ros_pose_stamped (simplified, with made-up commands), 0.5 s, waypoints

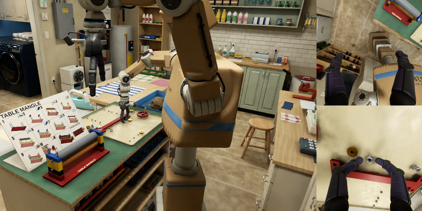R 339 -524 31, 0 0 -100, 35 94 0, 30, tips 0 -23 146, 0 23 146. L 340 230 521, 0 0 -100, 0 -100 0, 126, tips 0 75 146, 0 -74 147. Base. Camera 193 896 725, -5 -92 -38, -100 4 4
right_pose: {position: {x: 0.3393, y: -0.5244, z: 0.0311}, orientation: {x: -0.177, y: -0.984, z: 0.000, w: 0.000}}
right_gripper: {position: 0.0296}
right_thumb: {thumb_x: 0.0000, thumb_y: -0.0235, thumb_z: 0.1461}
right_index: {index_x: 0.0000, index_y: 0.0227, index_z: 0.1464}
left_pose: {position: {x: 0.3404, y: 0.2300, z: 0.5206}, orientation: {x: -1.000, y: 0.000, z: 0.001, w: 0.000}}
left_gripper: {position: 0.1261}
left_thumb: {thumb_x: 0.0000, thumb_y: 0.0746, thumb_z: 0.1460}
left_index: {index_x: 0.0000, index_y: -0.0740, index_z: 0.1466}
base: {forward: 0.0000, left: 0.0000, turn_left: 0.000}

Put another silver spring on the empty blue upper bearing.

right_pose: {position: {x: 0.3398, y: -0.5242, z: 0.0223}, orientation: {x: -0.177, y: -0.984, z: 0.000, w: 0.001}}
right_gripper: {position: 0.0275}
right_thumb: {thumb_x: 0.0000, thumb_y: -0.0210, thumb_z: 0.1461}
right_index: {index_x: 0.0000, index_y: 0.0203, index_z: 0.1464}
left_pose: {position: {x: 0.3401, y: 0.2299, z: 0.5207}, orientation: {x: -1.000, y: 0.000, z: 0.001, w: 0.000}}
